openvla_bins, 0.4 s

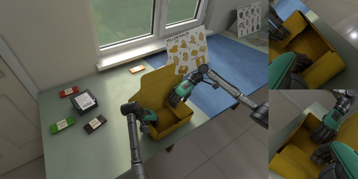R 249 82 781, -7 74 66, -86 29 -42, 51, tips 15 13 124, 21 80 125, 4 79 126, -12 80 122, -27 82 109. L 75 198 736, -4 72 69, -88 29 -36, 64, tips 15 -7 125, 21 -86 125, 4 -87 125, -13 -87 122, -27 -89 109. Base. Camera 679, -2 -71 -70

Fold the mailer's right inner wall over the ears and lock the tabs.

141 134 145 138 137 119 136 128 128 128 128 128 128 128 128 128 128 128 128 128 128 128 128 128 128 128 128 128 186 128 128 128 128 128 128 128 128 128 128 128 128 128 128 128 128 128 128
